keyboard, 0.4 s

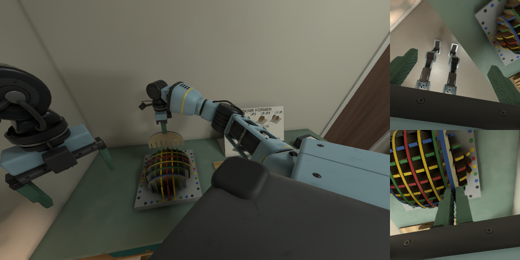R -155 377 543, 0 100 0, -17 0 99, 5. L -260 266 181, 0 100 0, 66 0 75, 110. Base. Head -49 34. Camera 624, 0 56 83, 100 0 0

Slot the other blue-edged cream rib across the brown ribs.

R> d1 f10 w1 x5
